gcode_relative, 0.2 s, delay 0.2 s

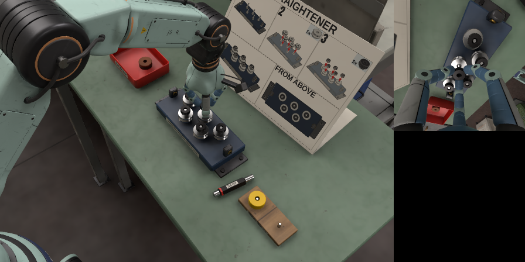R 565 -36 95, 0 0 -100, -97 25 0, 20, tips 0 -18 146, 16 9 146, -15 9 146. Base. Camera 108 -456 876, 41 40 -82, 70 -72 -1

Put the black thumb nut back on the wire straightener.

G91 G1 X0.1 Y0.0 Z-3.6 A0.0 B0.0 C0.0 S5.6
